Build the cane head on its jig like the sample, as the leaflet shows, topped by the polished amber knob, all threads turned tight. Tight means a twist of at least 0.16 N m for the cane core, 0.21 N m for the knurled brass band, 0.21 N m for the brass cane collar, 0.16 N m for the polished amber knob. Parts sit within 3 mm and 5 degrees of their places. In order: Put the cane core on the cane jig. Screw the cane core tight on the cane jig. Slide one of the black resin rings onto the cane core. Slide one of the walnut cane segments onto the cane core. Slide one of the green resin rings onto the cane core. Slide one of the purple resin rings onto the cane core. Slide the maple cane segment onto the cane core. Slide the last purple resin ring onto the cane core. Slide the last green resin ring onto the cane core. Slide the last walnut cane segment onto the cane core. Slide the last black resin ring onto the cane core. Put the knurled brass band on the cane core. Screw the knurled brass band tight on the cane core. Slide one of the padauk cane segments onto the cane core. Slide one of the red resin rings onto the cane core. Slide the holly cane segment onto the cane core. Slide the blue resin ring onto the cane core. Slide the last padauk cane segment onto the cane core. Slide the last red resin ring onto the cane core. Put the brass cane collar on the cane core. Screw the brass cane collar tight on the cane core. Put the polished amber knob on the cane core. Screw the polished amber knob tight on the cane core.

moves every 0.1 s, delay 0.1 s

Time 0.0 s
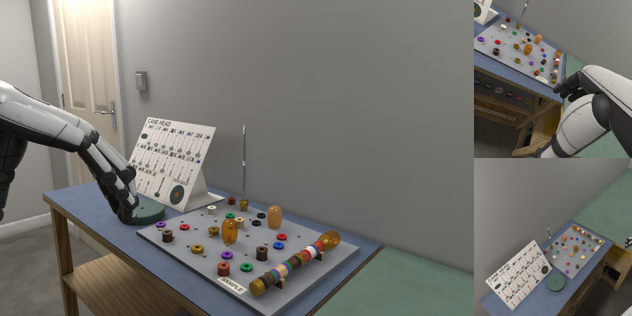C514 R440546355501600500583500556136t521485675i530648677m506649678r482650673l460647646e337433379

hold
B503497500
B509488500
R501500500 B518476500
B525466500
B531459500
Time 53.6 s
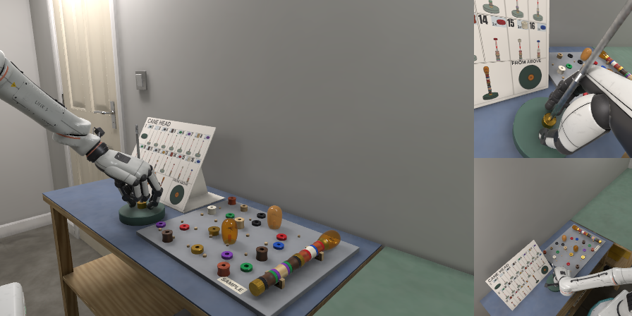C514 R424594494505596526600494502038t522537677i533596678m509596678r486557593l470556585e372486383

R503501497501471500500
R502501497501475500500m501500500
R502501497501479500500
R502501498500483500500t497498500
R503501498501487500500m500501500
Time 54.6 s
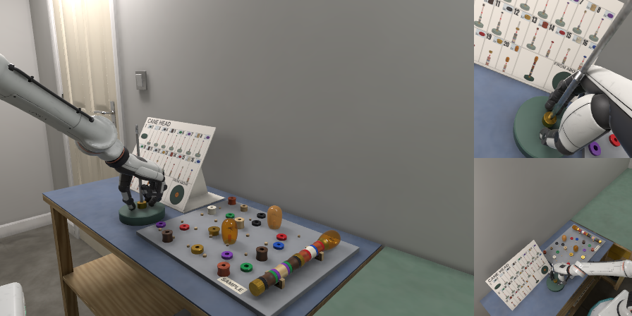C514 R425594494487597523573494568038t521537676i533596678m509596678r486557593l470556585e371485372

R501501499501491500500
R501502499500490500500t498499500
R501502500500489500500
R501502500501488500500
R502501500501484500500
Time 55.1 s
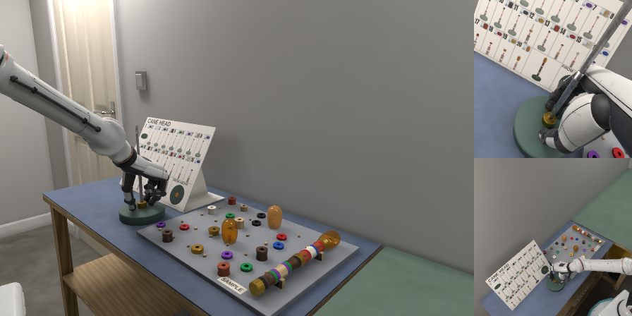C514 R425594494483597520560494580038t523536677i533596678m509596678r486557593l470556585e372485375

R502501500501480500500t495499500
R502501501501477500500t494499500
R502501502501472500500
R503501502501467501500
R503501501501463501500
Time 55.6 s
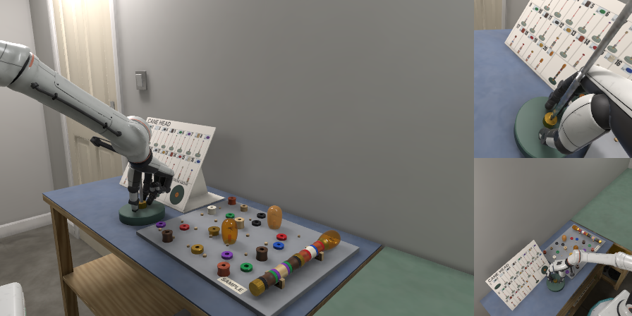C514 R425594494477597512524494597038t521537677i533596678m509596678r486557593l470556585e379486382

R502501502501460501500
R501501502500459502500
R501501502500459502500t499500499
R501500502500458502500
R500500502499459502500t500500499
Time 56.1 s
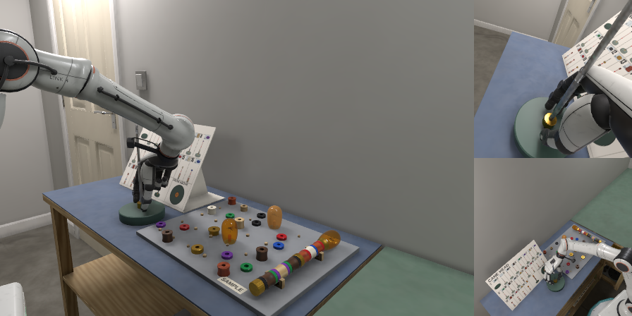C514 R425594495476597493451494587038t519536677i533596678m509596678r486557593l470556585e398495402

R499500502499458502500t502500500
R498500501499460501500t503501501
R498500501498469501500
R498499501498477501500
R499500500498488501500
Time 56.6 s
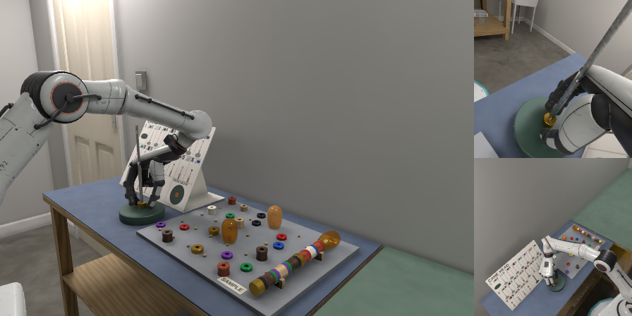C514 R425594495486597479405494532038t521537677i533596678m509596678r486557593l470556585e407511421

hold
hold
R501500498500501501500t500504500i500496500m500497500
R501500498500503501500t500506500i500495500m500495500
Ri500495500
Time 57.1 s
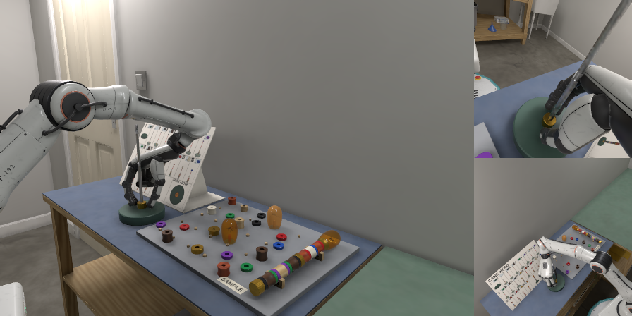C514 R425594495488596476403493522036t521538677i533595678m509596678r486557593l470556585e408515425

R500500499500502500500t500505500i500495500m500495500
R500499499500503500500t500505500i500495500m500495500
R500499498500505500500t500505500i500495500m500495500
R500499498500511500500t500501500i500499500m500495500
R501500497500518500500t500505498i500497499m500499499
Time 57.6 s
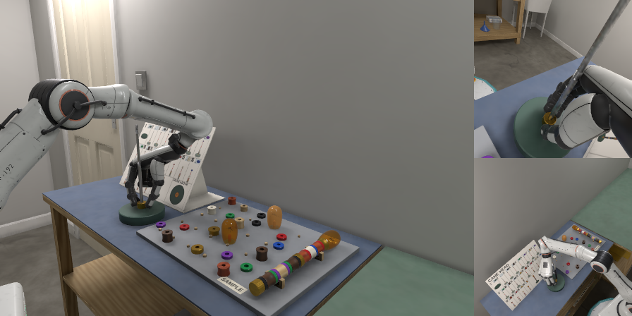C514 R425594495486596476404493529022t521544677i534588679m509588678r486557593l470556585e408513423

R502500496501529500500t502512497i499495498m499496498r500500497l500500497
R502500496501538499500t503518495i499492498m499494497r500500496l501500496
R501500496501541499500t503518495i498491497m499492497r500500496
R501500496501542499500i498490497r500500496l501501496
R500500495502542499500t503518495r500501496
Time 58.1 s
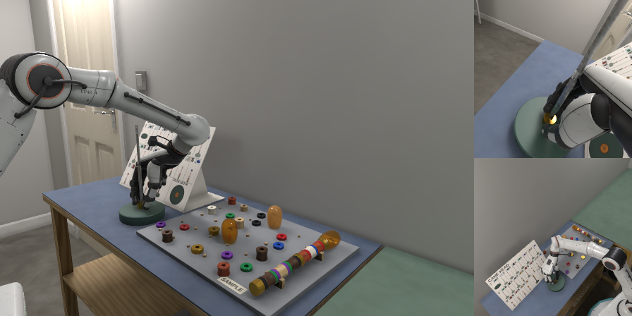C514 R425594495475596486435494576019t520546677i534587678m509586677r486557590l470556581e403500408

R500500495502543498500r500501496l501501497
R499500496501541498500r500501496l500501497
R498500496500541498500
R498500496500538498500m500494498r500501496l500501497
R498501496501533498500
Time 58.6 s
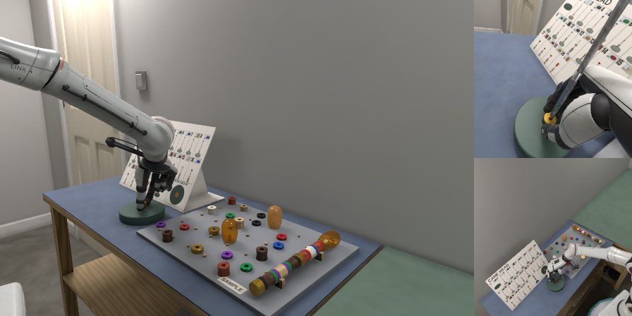C514 R425594494473596508509495599019t520546677i533586678m508586677r486558584l470558576e384488387

R499501497500528498500r500501497l500501497
R499501497499523498500
R499501497500519498500t504518494r499502498l500501498
R499501498500515499500
R500501498499512499500
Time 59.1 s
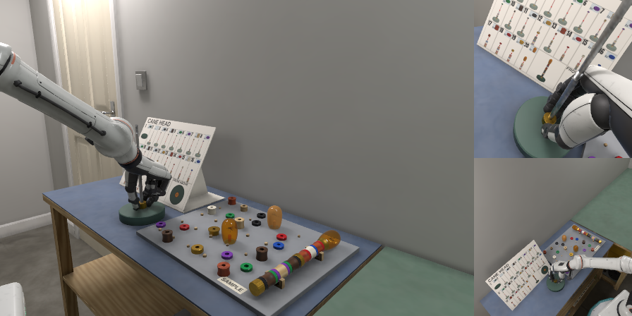C514 R425594494482596520556494583019t521547677i534587678m509586677r486559580l469559573e373485375

R500501498499510499500
R500501498500509500500
R500501498500508500500
R500501498499508500500
R500501498499508500500
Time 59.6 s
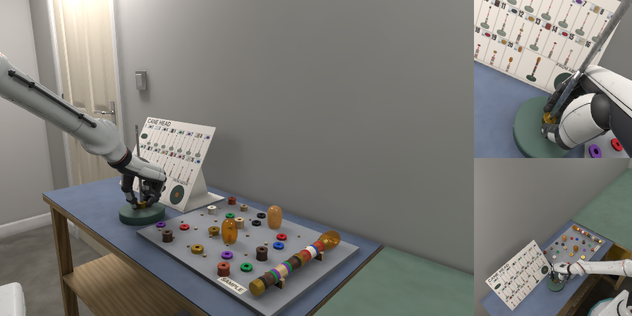C514 R425594494486596524571493570019t521547676i534587678m509586677r486560580l469559572e371485373

R501501498499509500500
R500501498499510500500
R500501498499512500500
R500501498499514500500
R500501498499519500500
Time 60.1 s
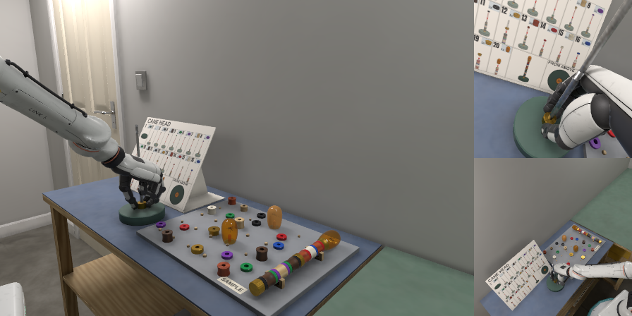C514 R424594494490596525582494557019t521546676i534587678m509586677r486560580l469559572e370485372

R500500498500525499500
R499500498500530499500
R499500499499533500500
R499499499499536500500
R499499499499537500500
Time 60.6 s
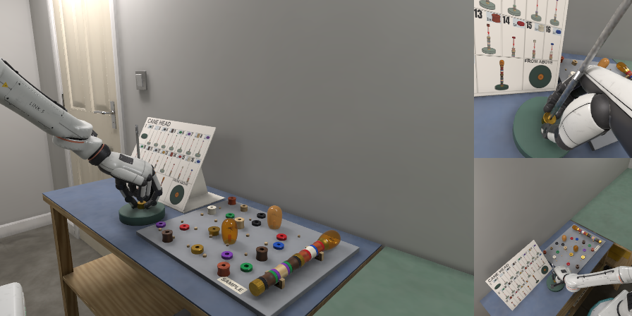C514 R424594494503596527599494511019t522546676i534587678m509585677r486560580l469559572e371485379

R499499500499539500500
R499498500499541500500
R499498501499542500500
R499498501499543500500
R500498501499543500500
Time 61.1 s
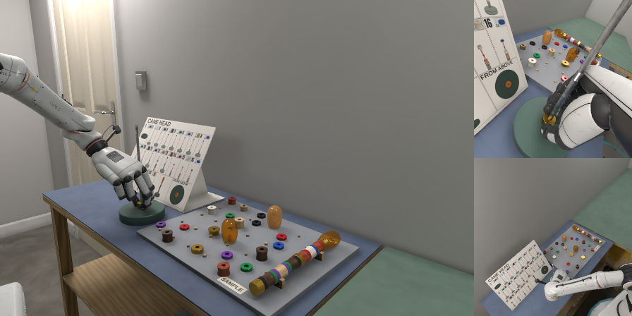C514 R423594494520596517580494440019t521545677i533586678m509585677r486560580l469559572e373492405

R500498502499543500500
R500498502500542500500
R501498502500541500500
R501498501500537500500
R501498501500530500500
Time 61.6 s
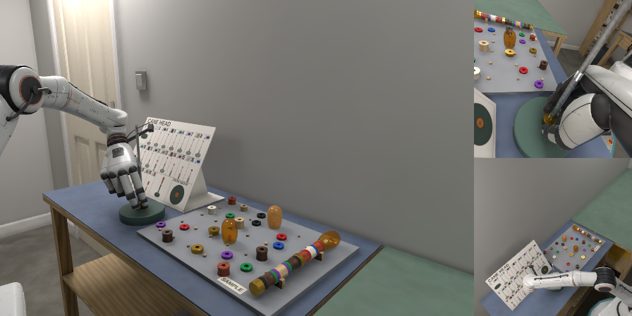C514 R423594495526596497512493401019t520545676i533586678m509585677r486560580l469559572e380509430

R500498500500519500500
R500498499500509500500
hold
hold
Rt504515496i499493497m500496498
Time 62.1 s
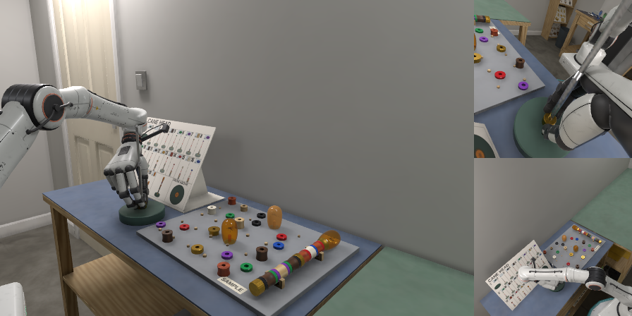C514 R424594495524596489481493402019t520546676i533586678m509586677r486560580l469559572e386517437

R499498498500499500500t501506499i500497499m500498499
Rt500499500i500501500m500501500
R500498498500498500500m500501500
R500499498500496500500t500498500i499502500m500502500
R499499498500492500500t500498500i500502500m500502500
R499499498500485500500t500496500i500506500m500505500r500499501l500499501
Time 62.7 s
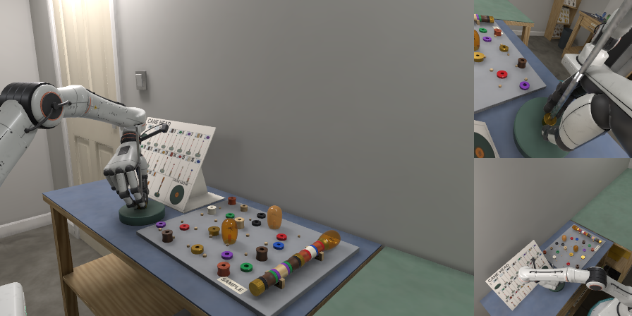C514 R424594495524596490485493401023t520543677i534588678m509587677r486560580l469559572e385515436

R499499497500478500500t501493500i500507500m500508500r500500505l501498505
R499499496500470500500t501493500m500506500r500498505l501498504
R499499495500462500500t501493500i500503500r500498510l501498508
R499499495500458500500l500499505
R499499495500457500500r500499506l500500504
